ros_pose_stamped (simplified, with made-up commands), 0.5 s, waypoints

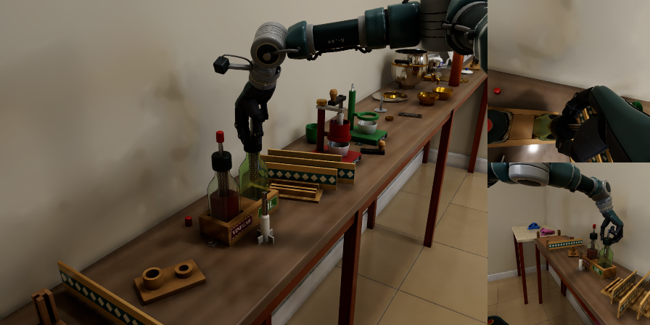R 416 -617 187, -11 19 -98, 52 -82 -22, 35, tips 14 21 124, 24 71 125, 7 72 125, -10 40 60, -21 39 54. Base. Camera 320 278 533, 12 -90 -41, -99 -11 -4
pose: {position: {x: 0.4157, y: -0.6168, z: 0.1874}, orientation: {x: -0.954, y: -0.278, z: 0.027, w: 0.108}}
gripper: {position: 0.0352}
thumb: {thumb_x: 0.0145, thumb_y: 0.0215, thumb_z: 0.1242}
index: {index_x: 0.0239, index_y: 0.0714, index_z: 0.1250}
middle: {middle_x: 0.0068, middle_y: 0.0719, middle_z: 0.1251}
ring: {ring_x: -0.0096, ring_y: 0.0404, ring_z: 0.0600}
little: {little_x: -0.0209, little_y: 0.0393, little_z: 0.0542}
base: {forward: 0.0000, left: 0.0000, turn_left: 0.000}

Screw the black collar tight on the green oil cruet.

pose: {position: {x: 0.4142, y: -0.6162, z: 0.1863}, orientation: {x: -0.951, y: 0.285, z: -0.036, w: 0.112}}
gripper: {position: 0.0210}
thumb: {thumb_x: 0.0189, thumb_y: 0.0547, thumb_z: 0.1129}
index: {index_x: 0.0216, index_y: 0.0540, index_z: 0.1202}
middle: {middle_x: 0.0060, middle_y: 0.0541, middle_z: 0.1190}
ring: {ring_x: -0.0107, ring_y: 0.0421, ring_z: 0.0566}
little: {little_x: -0.0209, little_y: 0.0403, little_z: 0.0522}
base: {forward: -0.0002, left: 0.0005, turn_left: 0.000}
